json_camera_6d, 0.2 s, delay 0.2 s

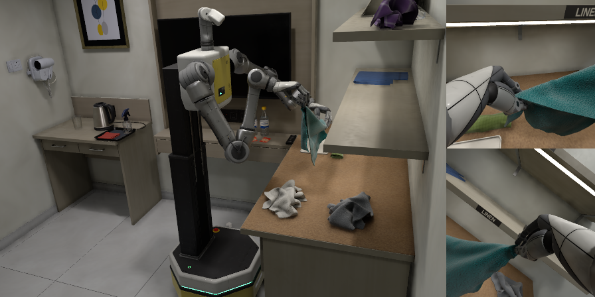R 347 -195 1735, 55 81 20, 81 -45 -38, 2, tips 19 51 133, 25 69 135, 6 70 137, -11 63 132. L 540 -119 2102, 4 97 -24, -95 11 28, 0, tips 17 -41 135, 26 -55 136, 6 -54 136, -11 -51 132. Base. Camera 887, -7 -93 -36
{"right": {"position": [0.347, -0.195, 1.735], "rotation": [0.218, -0.369, 0.903, 0.808, -0.451, -0.380], "gripper": 0.002, "thumb": [0.019, 0.051, 0.133], "index": [0.025, 0.069, 0.135], "middle": [0.006, 0.070, 0.137], "ring": [-0.011, 0.063, 0.132]}, "left": {"position": [0.540, -0.119, 2.102], "rotation": [-0.296, -0.217, -0.930, -0.954, 0.108, 0.278], "gripper": 0.000, "thumb": [0.017, -0.041, 0.135], "index": [0.026, -0.055, 0.136], "middle": [0.006, -0.054, 0.136], "ring": [-0.011, -0.051, 0.132]}, "base": [0.000, 0.000, 0.000]}

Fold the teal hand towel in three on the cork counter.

{"right": {"position": [0.334, -0.158, 1.734], "rotation": [0.222, -0.365, 0.904, 0.853, -0.377, -0.362], "gripper": 0.000, "thumb": [0.021, 0.077, 0.118], "index": [0.023, 0.054, 0.129], "middle": [0.006, 0.056, 0.131], "ring": [-0.011, 0.063, 0.132]}, "left": {"position": [0.545, -0.158, 2.100], "rotation": [-0.369, -0.116, -0.922, -0.928, 0.096, 0.359], "gripper": 0.000, "thumb": [0.021, -0.078, 0.118], "index": [0.020, -0.034, 0.126], "middle": [0.006, -0.044, 0.130], "ring": [-0.011, -0.052, 0.131]}, "base": [0.000, 0.000, 0.000]}
